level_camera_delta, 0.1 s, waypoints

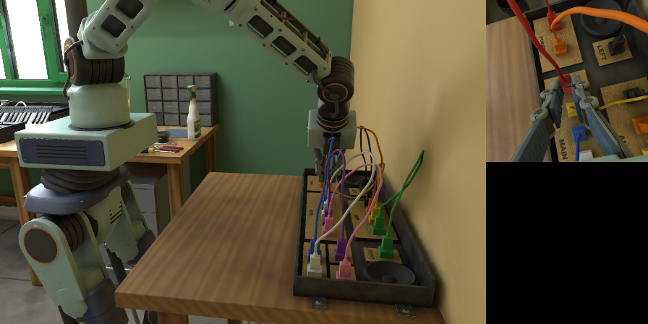R 197 302 896, 10 83 55, 99 0 -17, 15. Base. Camera 384, 0 29 96, 100 1 0

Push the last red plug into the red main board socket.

R498510500499500501485 B500500500
